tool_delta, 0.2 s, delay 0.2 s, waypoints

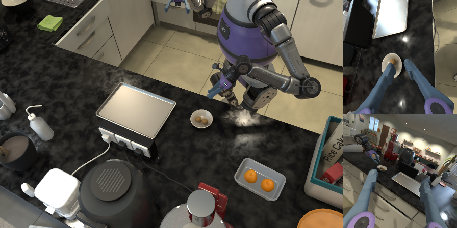R -63 939 1335, -8 7 -99, -99 -12 7, 100. L 83 1106 886, -67 72 -14, 17 33 93, 22. Camera 1232, -8 81 57, 100 10 0

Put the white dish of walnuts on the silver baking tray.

R500500500 L487505545514477513500
